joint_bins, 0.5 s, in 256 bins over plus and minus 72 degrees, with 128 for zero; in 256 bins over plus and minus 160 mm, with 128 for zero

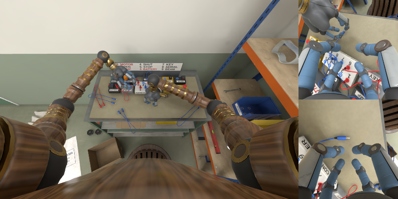R joints 36 45 -93 105 46 -98 -46, 555 -27 98, 0 0 -100, -40 92 0, 34, tips 0 -27 179, 27 0 179, 0 27 179, -27 0 179. L joints 48 50 -74 83 93 -97 4, 644 146 217, -33 -63 -71, -88 47 0, 58, tips 0 39 179, 39 0 179, 0 -39 179, -39 0 179. Torso joints 571. Base. Head 0 60. Camera 105 1 919, 50 0 -87, 0 -100 0

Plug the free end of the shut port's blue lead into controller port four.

134 126 123 129 125 131 126 44 128 128 128 128 128 128 128 128 128 128 128 128 128 128 128 128 128 128 128 76 128 128 128 128 128 128 128 128 128 128 128 128 128 128 128 128 128 128
